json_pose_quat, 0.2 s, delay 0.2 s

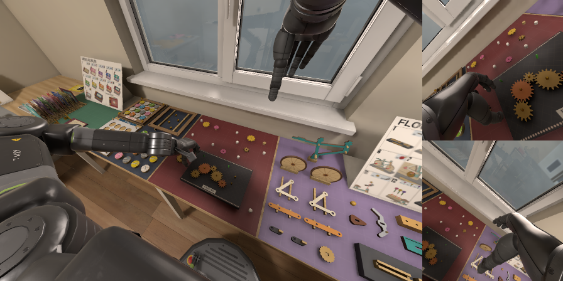R 436 29 432, 0 0 -100, 100 0 0, 96, tips 15 -12 123, 21 106 124, 4 106 125, -13 107 122, -28 104 102. L 400 278 59, 0 -1 -100, -100 7 0, 57, tips 15 -10 125, 24 -82 125, 6 -83 125, -10 -41 65, -21 -39 59. Camera 106 35 575, 61 29 -74, 40 -92 -3
{"right": {"position": [0.436, 0.029, 0.432], "rotation": [0.000, -0.707, -0.707, 0.001], "gripper": 0.096, "thumb": [0.015, -0.012, 0.123], "index": [0.021, 0.106, 0.124], "middle": [0.004, 0.106, 0.125], "ring": [-0.013, 0.107, 0.122], "little": [-0.028, 0.104, 0.102]}, "left": {"position": [0.400, 0.278, 0.059], "rotation": [0.002, 0.682, -0.732, 0.002], "gripper": 0.057, "thumb": [0.015, -0.010, 0.125], "index": [0.024, -0.082, 0.125], "middle": [0.006, -0.083, 0.125], "ring": [-0.010, -0.041, 0.065], "little": [-0.021, -0.039, 0.059]}}

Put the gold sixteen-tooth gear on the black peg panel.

{"left": {"position": [0.408, 0.344, 0.038], "rotation": [0.000, 0.708, -0.706, 0.001], "little": [-0.022, -0.039, 0.059]}}
